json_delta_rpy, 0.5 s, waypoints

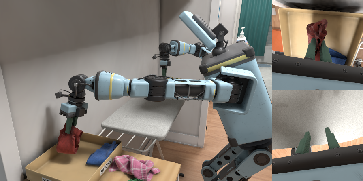R 461 -330 1032, -1 0 -100, 2 -100 0, 39. L 685 551 1005, 20 19 -96, -20 -95 -23, 12. Base. Camera 155 1249 1466, 30 -90 -33, -95 -32 -1

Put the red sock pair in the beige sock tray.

{"right": {"position": {"x": -0.1, "y": 0.0, "z": 0.0}}, "left": {"position": {"x": 1.9, "y": 6.0, "z": -17.3}, "rotation": {"roll": 0.9, "pitch": -0.1, "yaw": 0.0}, "grip": 0.06}, "base": {"forward": 0.0, "left": 0.1, "turn_left": 0.0}}
